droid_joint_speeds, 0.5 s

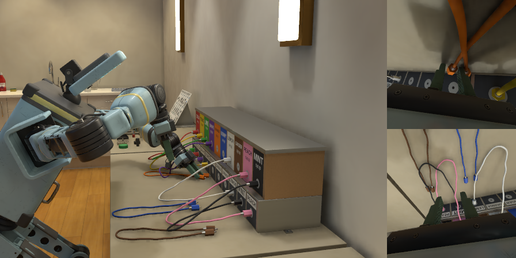R joints 146 64 -88 119 -83 95 -125, 477 -301 232, 27 1 -96, -1 100 1, 38. L joints 116 39 -100 92 62 -33 29, 668 124 18, 57 -45 -69, 62 78 0, 27. Torso joints 308. Base. Camera 308 -1543 557, 19 96 -19, 98 -20 -1

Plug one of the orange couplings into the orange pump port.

[0.00, 0.00, 0.00, 0.00, 0.00, 0.00, 0.00, 0.65, 0.00, 0.00, 0.01, 0.01, -0.03, -0.02, 0.04, 1.00, 0.000, 0.000, 0.000, 0.000]
